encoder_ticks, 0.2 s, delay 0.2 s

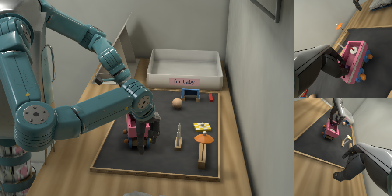R joints 26 61 -26 111 79 -63 -27, 434 -279 131, 0 0 -100, 57 82 0, 39, tips 15 9 124, 15 84 126, 6 44 74. L joints 62 27 -84 113 26 -71 55, 436 13 95, 4 3 -100, -84 54 -2, 7, tips 15 -31 124, 16 -62 125, 6 -44 70. Torso joints 329. Base. Camera 251 -1559 791, 13 92 -37, 99 -13 1
2340,2737,1757,3316,2947,1329,1746,39,15,9,124,15,84,126,6,44,74,2754,2356,1091,3335,2343,1245,2673,7,15,-31,124,16,-62,125,6,-44,70,329,0,0,2048

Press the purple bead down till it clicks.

2340,2737,1757,3316,2947,1329,1746,40,15,9,125,15,84,126,6,44,75,2758,2357,1094,3338,2348,1241,2671,10,15,-29,124,15,-64,125,6,-44,73,329,0,0,2048
